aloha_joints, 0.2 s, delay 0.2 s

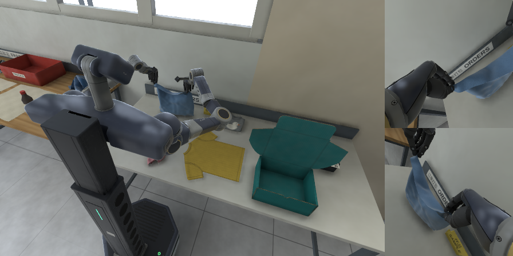R joints 30 85 -69 71 75 -62 4, 654 -86 244, 13 9 -99, 81 57 16, 0, tips 15 40 123, 21 54 125, 4 56 124, -13 52 122, -28 53 109. L joints 29 81 -59 79 47 -79 33, 657 147 261, 16 -2 -99, -98 10 -16, 0, tips 15 -39 124, 22 -51 126, 4 -45 124, -13 -47 122, -28 -49 110. Torso joints 545. Base. Camera -417 -473 923, 72 22 -66, 33 -94 4
[0.511, 1.405, -1.036, 1.375, 0.812, -1.371, 0.577, 0.00, 0.015, -0.039, 0.124, 0.022, -0.051, 0.126, 0.004, -0.045, 0.124, -0.013, -0.047, 0.122, -0.028, -0.049, 0.110, 0.518, 1.487, -1.197, 1.243, 1.311, -1.083, 0.065, 0.00, 0.015, 0.040, 0.123, 0.021, 0.054, 0.125, 0.004, 0.056, 0.124, -0.013, 0.052, 0.122, -0.028, 0.053, 0.109, 0.545, 0.000, 0.000, 0.000]

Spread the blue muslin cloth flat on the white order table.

[0.466, 1.474, -0.995, 1.283, 0.825, -1.363, 0.547, 0.00, 0.016, -0.048, 0.121, 0.021, -0.044, 0.123, 0.004, -0.045, 0.124, -0.013, -0.048, 0.122, -0.028, -0.049, 0.109, 0.470, 1.566, -1.115, 1.093, 1.406, -1.121, -0.082, 0.00, 0.016, 0.042, 0.122, 0.020, 0.051, 0.124, 0.004, 0.056, 0.124, -0.013, 0.052, 0.122, -0.028, 0.053, 0.109, 0.548, 0.000, 0.000, 0.000]
